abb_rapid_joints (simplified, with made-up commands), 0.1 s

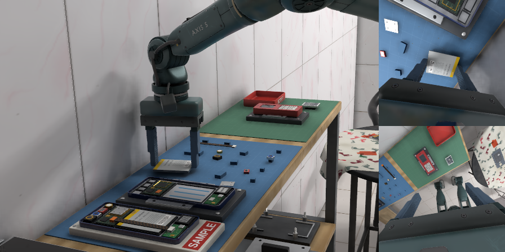R joints 125 7 -95 78 -56 97 -109, 416 30 282, 0 0 -100, 0 -100 0, 110. L joints -47 118 18 81 116 -64 -62, 445 516 21, 0 1 -100, 89 47 0, 69. Torso joints 353. Camera -260 1240 382, 65 -71 -28, -75 -66 -4
T_ROB_R: MoveAbsJ [124.9,6.8,-94.8,77.6,-56.0,97.0,-108.5], v10, fine, tool0;
T_ROB_R: g_MoveTo 110.0;
T_ROB_L: MoveAbsJ [-47.1,118.0,18.5,80.9,115.8,-63.7,-61.6], v10, fine, tool0;
T_ROB_L: g_MoveTo 69.3;
Set_torso [352.9];

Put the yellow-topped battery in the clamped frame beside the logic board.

T_ROB_L: MoveAbsJ [-46.7,118.0,18.4,81.0,115.8,-64.0,-61.5], v20, fine, tool0;
T_ROB_L: g_MoveTo 66.4;
